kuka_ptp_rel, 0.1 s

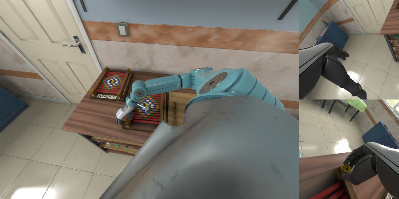R joints 30 59 -52 117 68 -51 -22, 367 -192 876, 0 -1 -100, 40 92 -1, 19, tips 15 30 124, 25 65 125, 7 64 125. L joints 119 93 -104 142 68 -73 52, 367 336 1104, 0 0 -100, -100 0 0, 96, tips 15 12 123, 21 -106 124, 4 -106 125. Torso joints 366. Base. Head -52 51. Camera 96 -60 1416, 39 -49 -78, -78 -62 0

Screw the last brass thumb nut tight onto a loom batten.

R: PTP_REL {A1 -5.66, A2 -3.13, A3 4.49, A4 3.47, A5 -12.21, A6 -4.76, A7 14.15}
R: GRIP(4.5)
R: SET_thumb({thumb_x -0.1, thumb_y -3.4, thumb_z 1.6})
R: SET_index({index_x 0.2, index_y 1.9, index_z 0.6})
R: SET_middle({middle_x -0.2, middle_y 2.1, middle_z 0.6})
L: PTP_REL {A1 0.08, A2 -0.03, A3 0.08, A4 -0.07, A5 0.15, A6 -0.07, A7 -0.07}
